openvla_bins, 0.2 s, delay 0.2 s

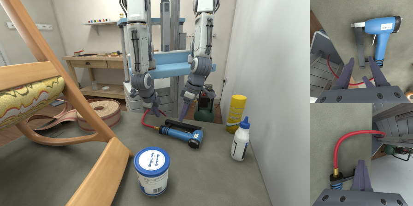R 14 59 747, 28 60 75, 40 -78 48, 0. L 133 63 684, -19 84 51, -48 38 -79, 44. Camera 417, -4 -91 -41

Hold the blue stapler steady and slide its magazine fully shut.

120 112 125 128 128 129 129 128 122 125 128 128 128 217
